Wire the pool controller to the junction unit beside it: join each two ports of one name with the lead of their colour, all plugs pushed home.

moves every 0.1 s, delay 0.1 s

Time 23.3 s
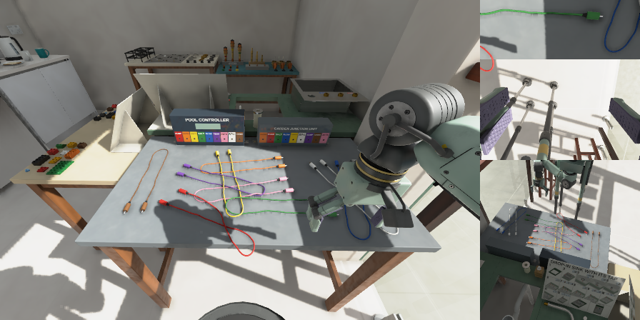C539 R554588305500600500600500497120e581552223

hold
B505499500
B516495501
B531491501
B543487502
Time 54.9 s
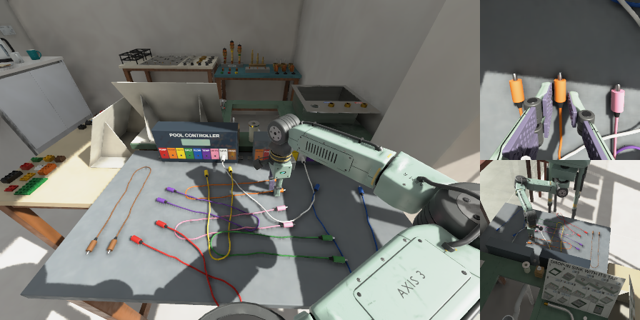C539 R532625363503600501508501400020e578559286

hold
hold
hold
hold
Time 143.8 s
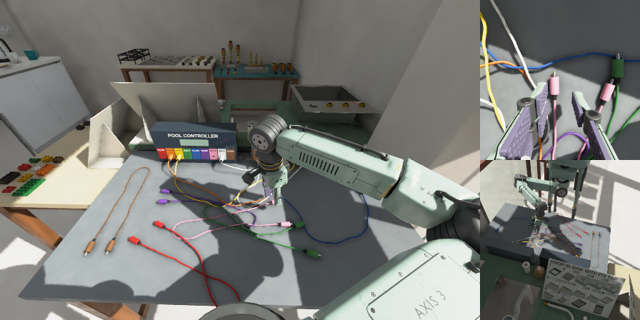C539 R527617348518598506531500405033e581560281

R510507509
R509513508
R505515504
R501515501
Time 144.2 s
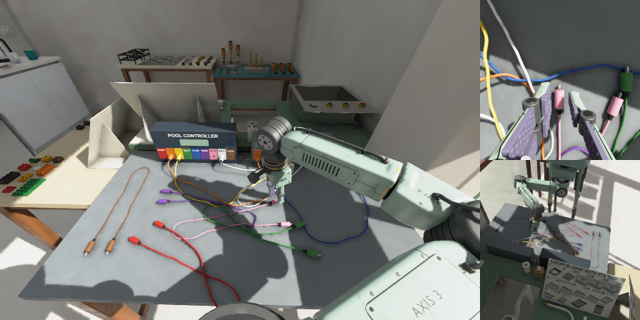C539 R531621351518598506532500405024e581562281

R500512500
R499507500
R494503498
R489501496
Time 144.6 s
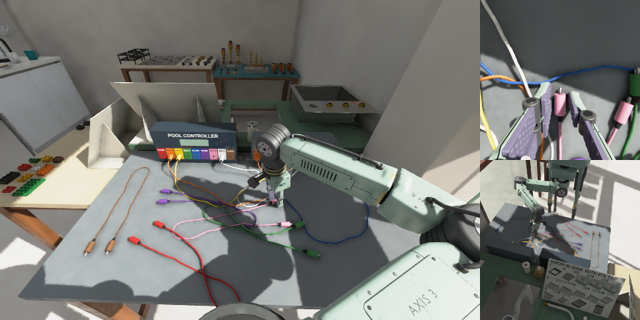C539 R531625351518598506532500405024e582565281

R489502496
R491502497e497495504
R494502498e498497503
R497502499
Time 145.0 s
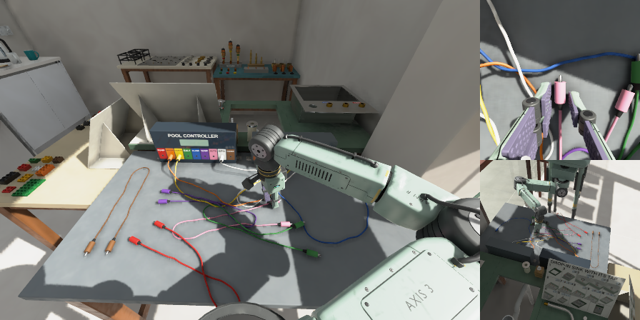C539 R527625350518598507532501405024e581564283

hold
hold
R499502500499499500476
hold
hold
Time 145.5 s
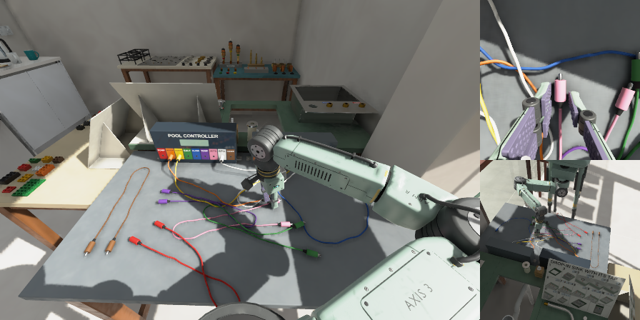C539 R527625350518598507532500405023e581564283

hold
hold
hold
R501501499
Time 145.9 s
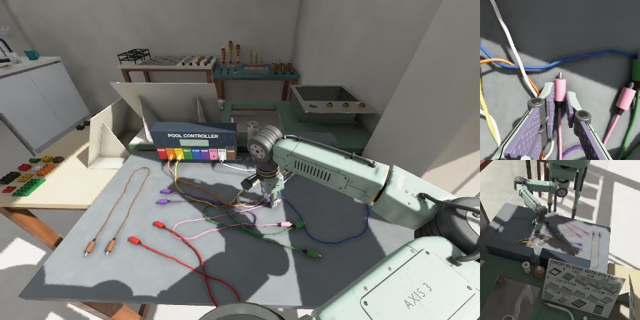C539 R526625350518598506532500405014e581564283

hold
hold
hold
R500491500
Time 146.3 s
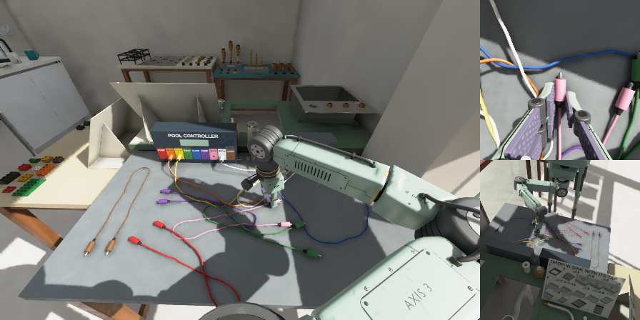C539 R526625350518598506533500405014e581564283

R498480501500499500500
R491466506500492500500
R482458513500483500500e489481512
R467467522500475500500e482485526
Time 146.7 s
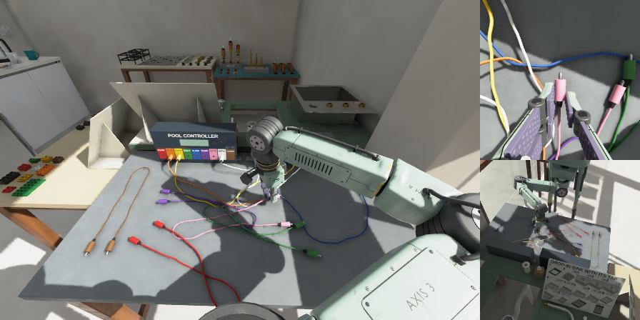C539 R525617351517598507537500407014e579561284

R454483530500469500500e476495539
R448494535500466500500e472502544
R446498536500465500500e470506543
R446500535501466500500e468507540
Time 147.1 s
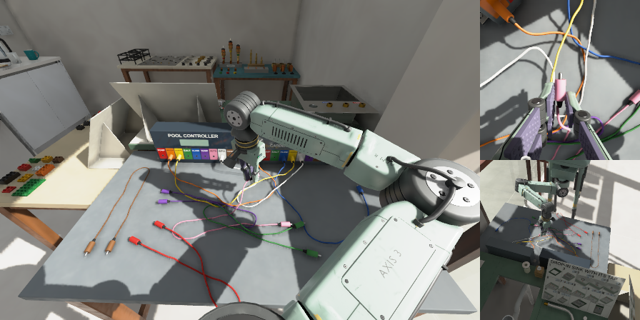C539 R507607363513598513573499432014e570557299

R446501535501466501500e465507538
R447502535501466501500e463507535
R448504536501468501500
R462514533501478500500
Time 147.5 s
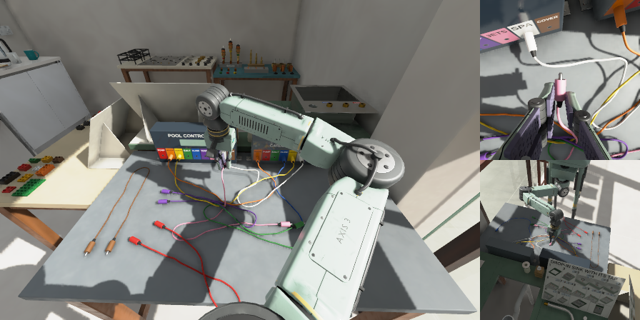C539 R483607378504598517597500477014e554560316

R478524529501489500500
R491524520501496501500
R498517511
R501508505
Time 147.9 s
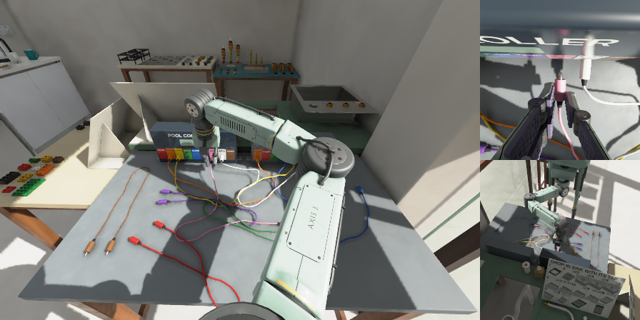C539 R472615390500598518600500499014e543566325

hold
hold
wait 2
R500501503
R501501507
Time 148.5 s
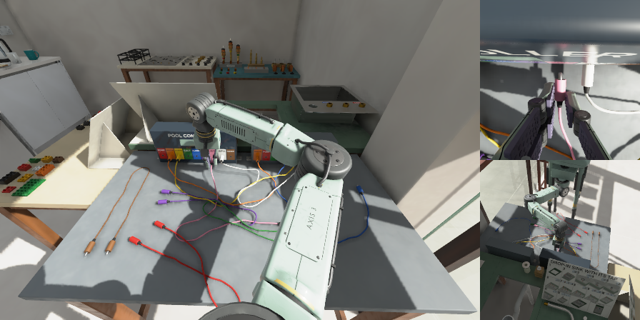C539 R472617391500598519600500499014e543568326

R501500508e494497503
R500500509e495496502
R499499510501500500500
R501500511502500500500
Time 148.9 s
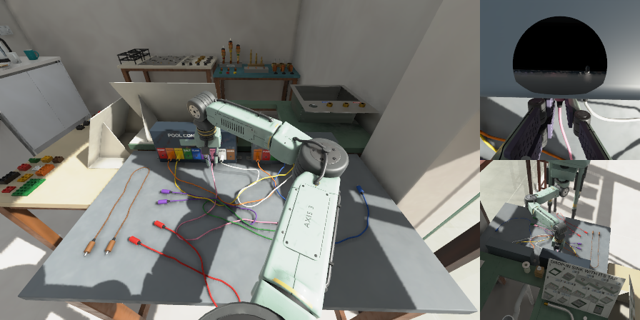C539 R472617395500598518600500499014e541567326

R501500511
R501500511
R500500508
hold
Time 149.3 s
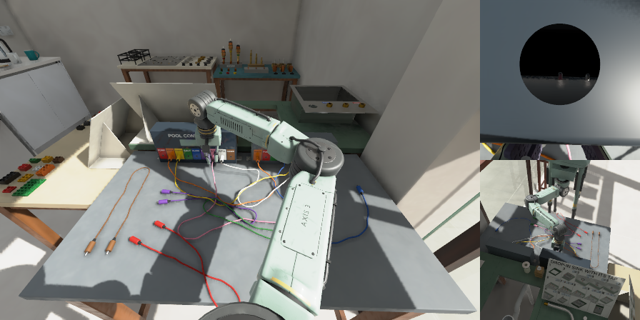C539 R472617397500598518600500499014e540567328

hold
R500500504502500500500
R500500501500500500513
R500500500
R500500500
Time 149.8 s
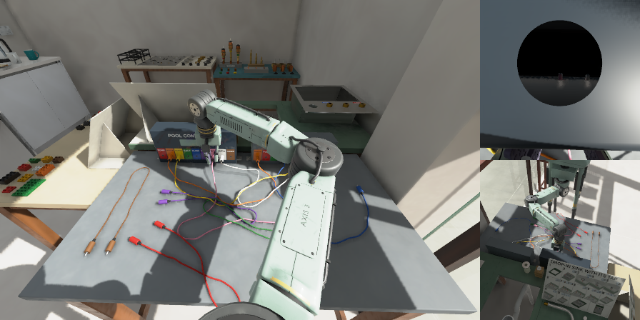C539 R472617397500598517600500499014e540567327

hold
R500499499
R500492497
R498484493500498500500
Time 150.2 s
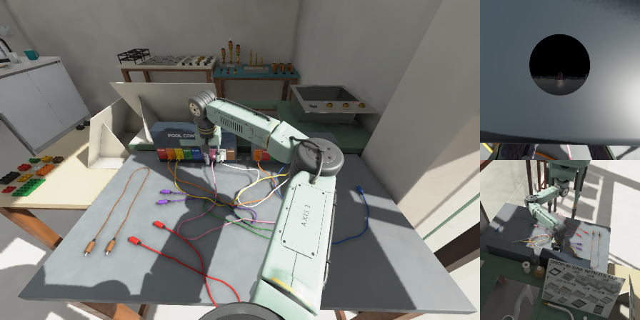C539 R472616397500598518600500499027e540567327

R488479482499490500500
R477479472498479499519e497489499
R469486468497467499500e493493502
R466496468496459499500e489502506
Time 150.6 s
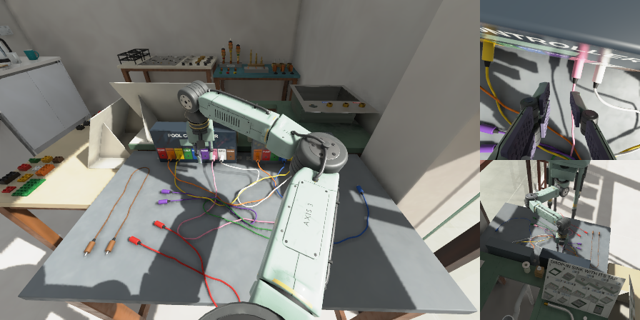C539 R465608388497599516598499522030e540563327

R464500468495455498500e484506509
R464501468496454497500e480506510
R464501468497454497500e477503510
R465502469497456496500
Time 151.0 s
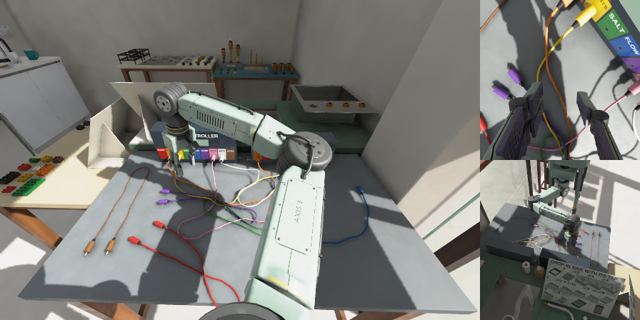C539 R451607375493600507568499573046e534565330

R468508472498461496500
R475514479499471497500
R486516488499484499500
R495514495499494500500e499505501
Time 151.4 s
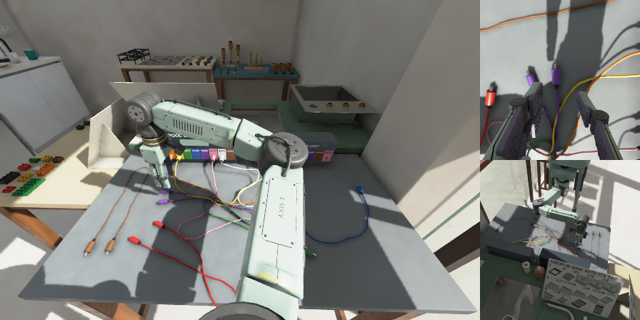C539 R437611362497600501514500599046e523567334

R500508499
R500502500500500500500
hold
hold
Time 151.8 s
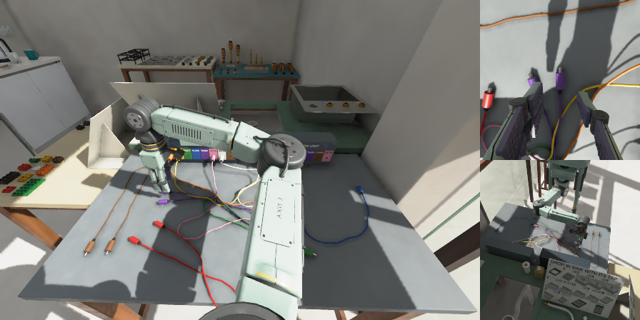C539 R436614362497600500511500599046e523569334

R501506500500500500481
R501512500
R501517500500501500500
R500519500
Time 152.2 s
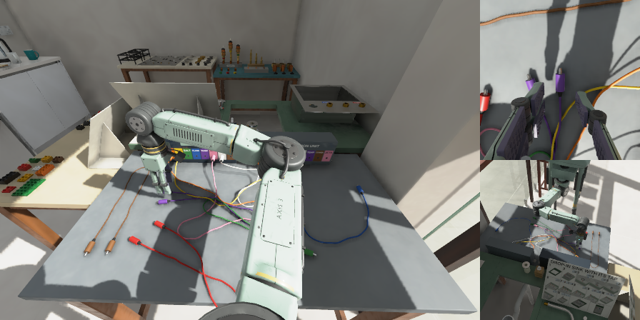C539 R436618362497600500511500599039e523570334

R500517500
R500514500
R500509500
R500505500
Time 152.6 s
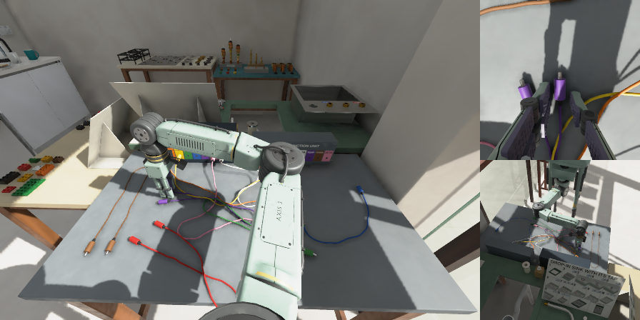C539 R436625362497600500512500599027e524575334

hold
R500502500500500500473
hold
hold
hold
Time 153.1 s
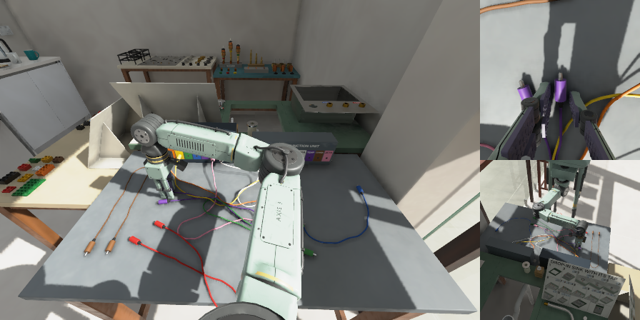C539 R436626362497600500512500599023e524575335

hold
hold
hold
hold
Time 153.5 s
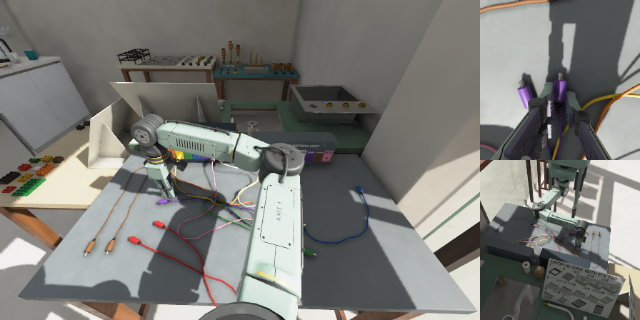C539 R436626362497600500512500599013e524575335

hold
hold
R500492501e501492499
R501480501500501500500
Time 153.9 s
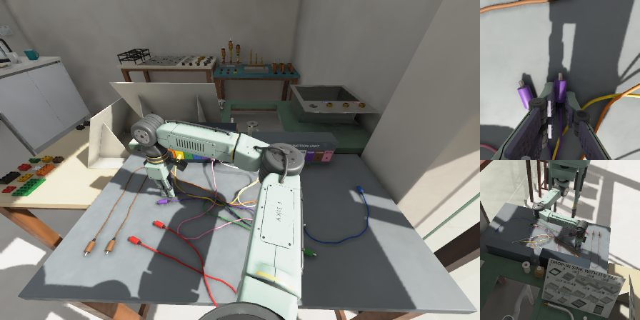C539 R436626362497600500512500599013e524575335

R503463501500505500500
R509453502500511500500
R526458505500517500500e517477491
R544471508500521500500e534483485
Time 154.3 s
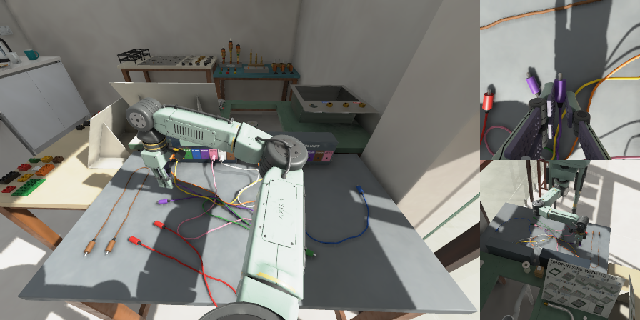C539 R438612362497600501520500598013e524568334

R555486509500522500500e542492482
R558496509500521500500e543498480
R561500510499522499500e542501478
R559500510499522499500e538501477
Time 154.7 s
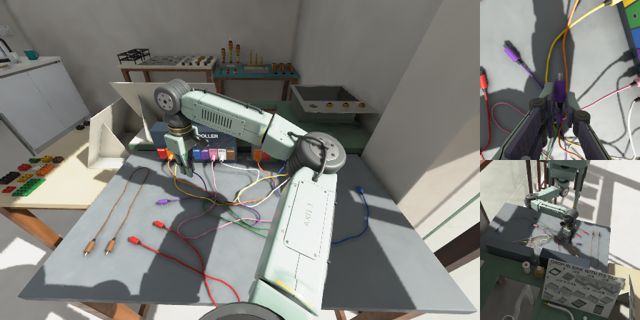C539 R457604366497600502547499588013e541563326

R559500510500522500500e536493473
R559500509500522500500e533486470
R560500509500522499500e530488470
R559500510500522499500e525495474
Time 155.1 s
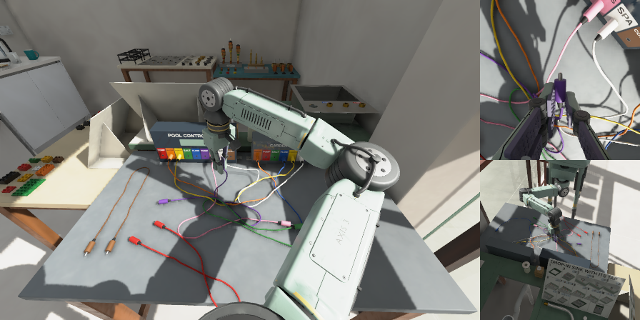C539 R487604370497600503577500564013e558561314

R558501510500522500500e522499476
R559502510500522500500e520500477
R560502509500522499500e518501478
R560503509500522499500e515502481
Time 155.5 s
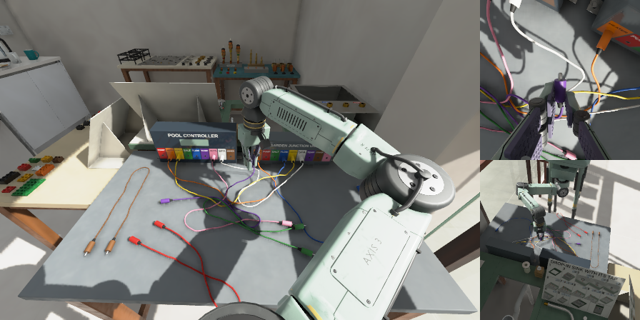C539 R509604374498600503592500539013e568560302

R560504510500522499500e513502482
R559504509500520500500e511502484
R558504509500514500500e508503489
R558504509500507499500e506504492
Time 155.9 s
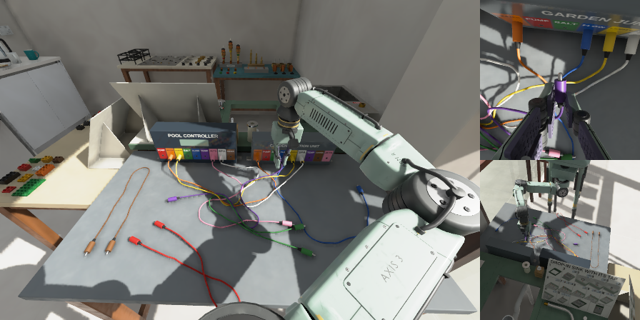C539 R539606378499600503600501503013e574561294

R560504510e504504495
R557507511e502506498
R541517514e498510507
R524526517e496514510
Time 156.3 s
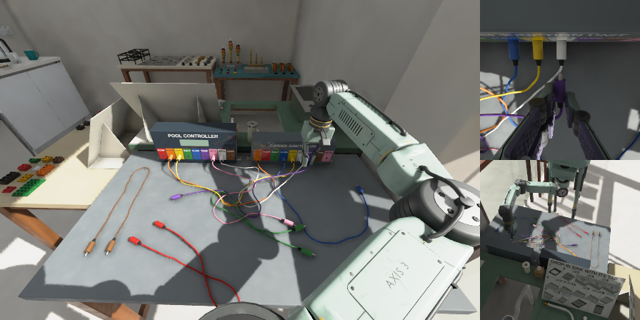C539 R565608382499600503600501496013e576564293

R511524515e495511512
R502515510
R499507505
hold
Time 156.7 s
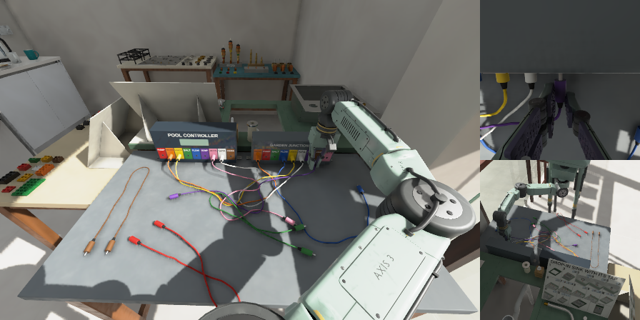C539 R572617388500600503600500497013e574568297

hold
hold
hold
R500500503
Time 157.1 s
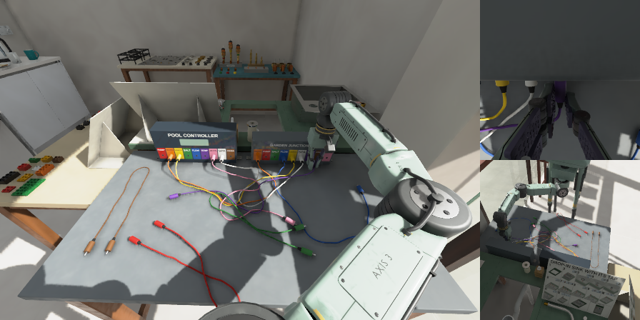C539 R572617389500600503600500497013e574568297

R500500507501501500500
R500501509
R500500509
R500500509
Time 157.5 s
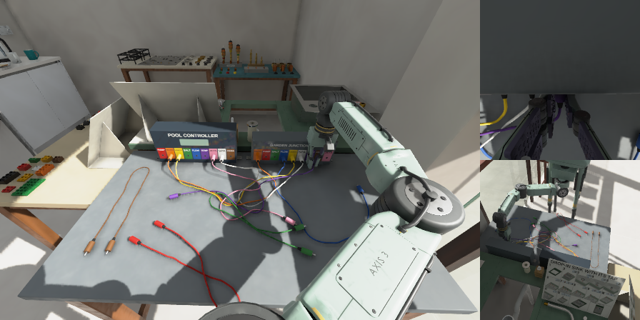C539 R572617391500600504600500496013e573569299

R500500511502500500500
R501500511
R501500511
hold
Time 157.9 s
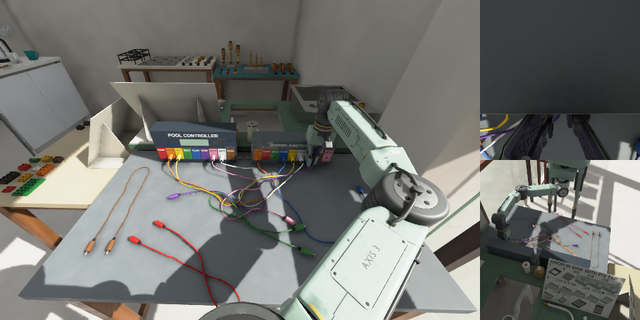C539 R572617394500600504600501496013e570569303

hold
R500500503501500499500
R500500501500500500514
R500500500
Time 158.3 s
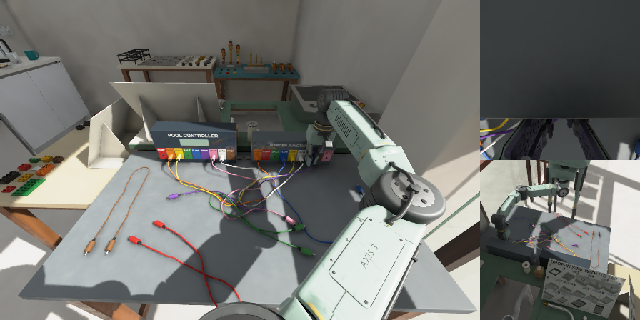C539 R572617394500600503600500497013e570569303

hold
hold
hold
hold
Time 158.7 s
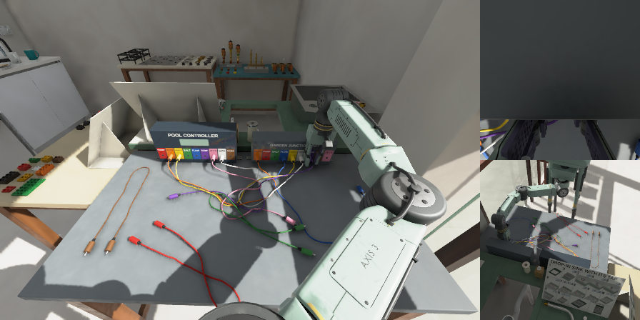C539 R572617394499600503600501497027e570569303

R500499499
R500491497
R496483493500499500500e503489493
R481478487501494500500e507486487
R463477482501487500519e508487485
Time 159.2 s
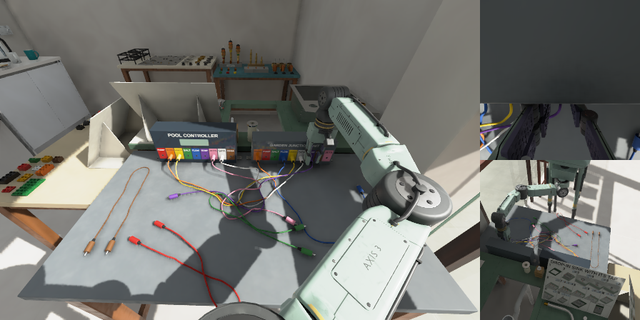C539 R571614393500600503600500497027e571567301

R449485482501479500500e506494489
R442495484501474501500e504500494
R439500485502472501500e502503498
R438500485502471501500e499503503
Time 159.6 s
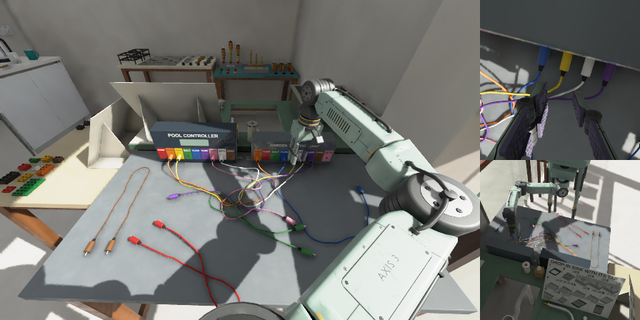C539 R551607385499600506597500526038e574564296

R437500484501471502500e496503507
R437500484501471502500e494504510
R438500484501471502500e492506513
R437500485501471503500e488505518
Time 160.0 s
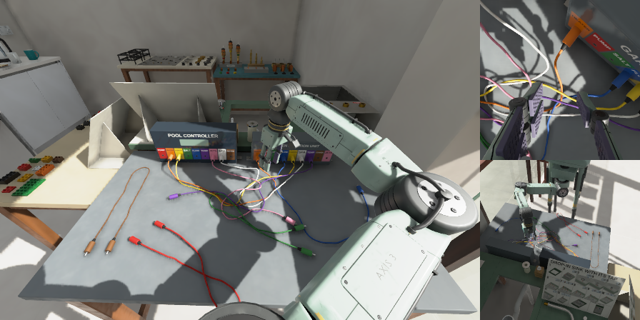C539 R524607378495600507577499564046e573565298

R438500485501472503500e485506521
R437500484501471503500e482505523
R438500484500471503500e479504524
R440499484500472502500e475504526
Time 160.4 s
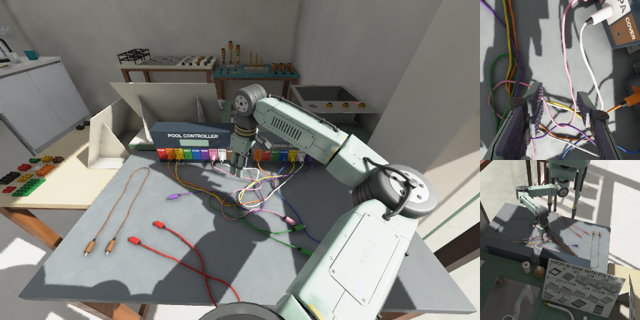C539 R496608372489599506542500591046e566567307

R439499484501472502500e473504526
R438500484500471503500e469504527
R438500484499471503500e464506528
R440501485500473503500e462505526
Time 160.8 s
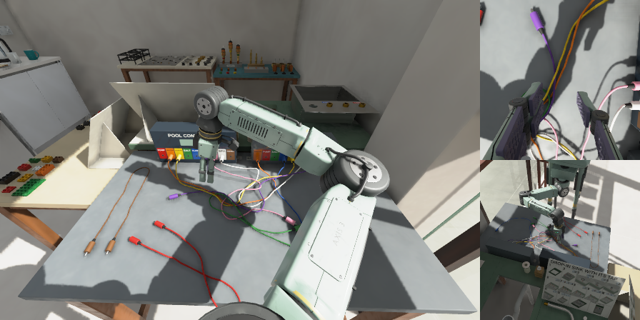C539 R473607365485599501506500600046e554568319

R448507486500477503500e466506521
R459512489500483502500
R477515494500490501500
R492514498
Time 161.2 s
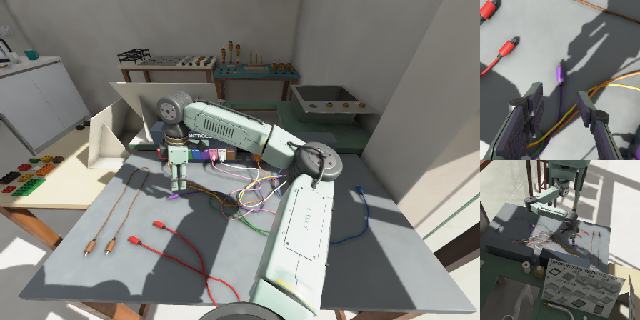C539 R447610359483598494466500594046e538571329

R500509500
hold
hold
R500500500
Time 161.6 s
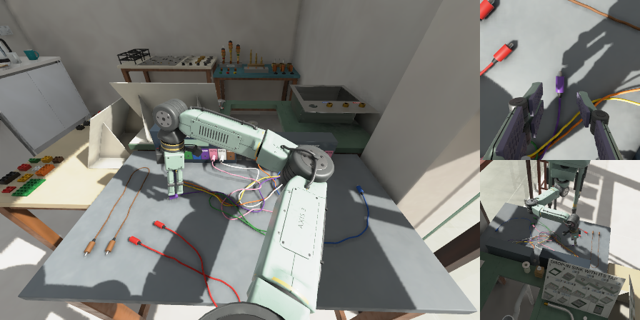C539 R445614358482598493463500593046e537573329

R500501500500500500481
R500506500
R500512500
R500517500500501500500
R500519500e503506499
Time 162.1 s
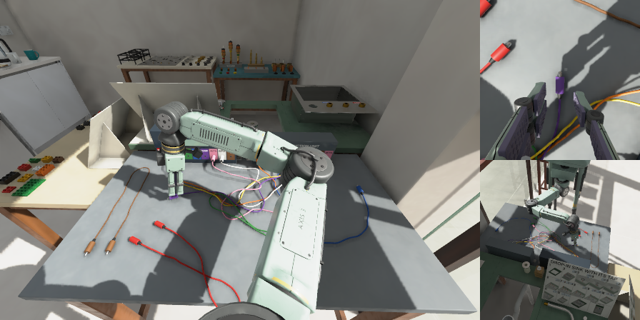C539 R445616358482598493463500593033e538575329

R500517500
R500513500
R500510500
R500506500
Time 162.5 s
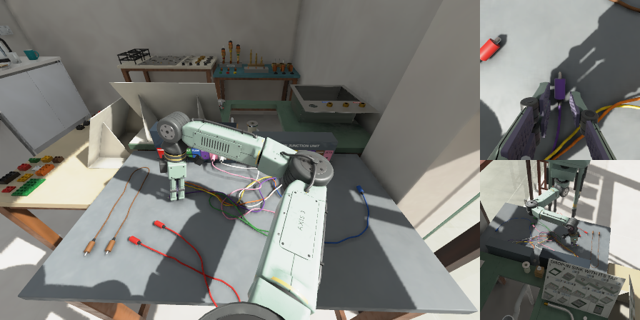C539 R445623358482598493464500593027e538578329

hold
R500502500500500500473
hold
hold
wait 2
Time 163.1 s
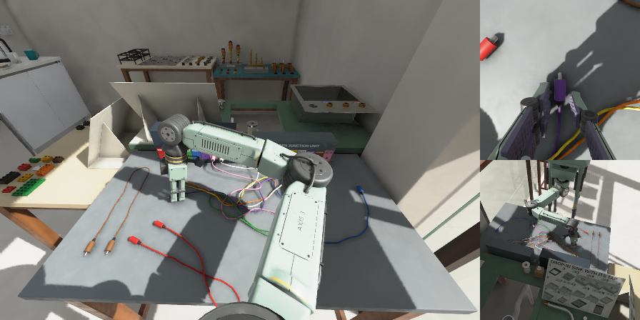C539 R445625358482598493464500593027e538578329

hold
hold
hold
hold
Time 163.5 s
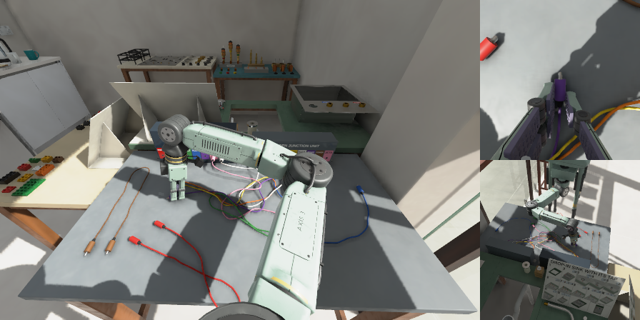C539 R445625358482598493464500593014e538578329

hold
hold
hold
R500492500
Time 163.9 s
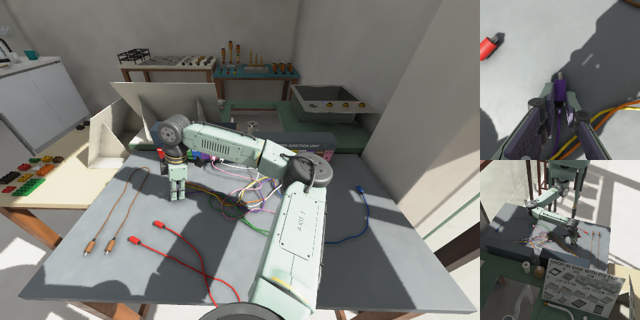C539 R445625358482598493464500593014e538579329

R500481501500503500500
R502469503500514500500
R504465507500527500500e506477495
R508471513500536500500e506475494
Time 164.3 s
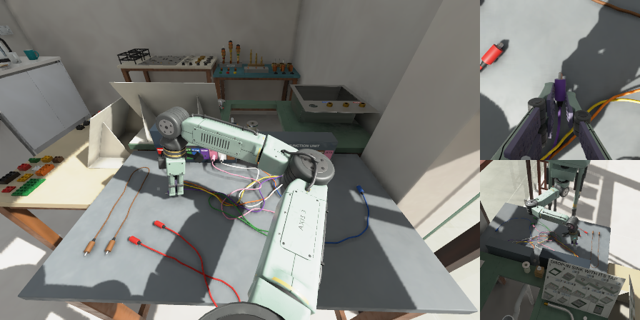C539 R445617359482598495473500596014e539575329

R510481517500540500500e507477493
R512489520500542500500e508484493
R513493521500542500500e506486494
R514496522500542500500e504484494
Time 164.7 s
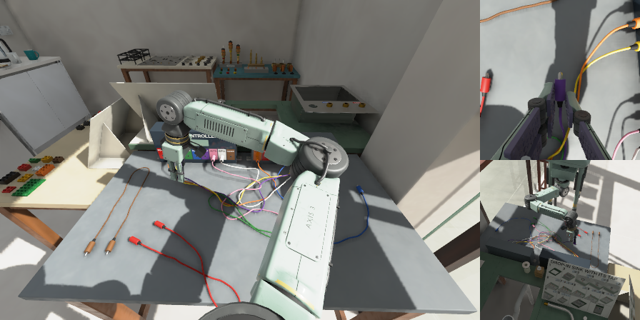C539 R448609364482598504522500598014e541566326

R514498521500541500500e501486496
R514500522500542500500e498489498
R514501522501542500500e496489499
R514501523501541500500e493488500
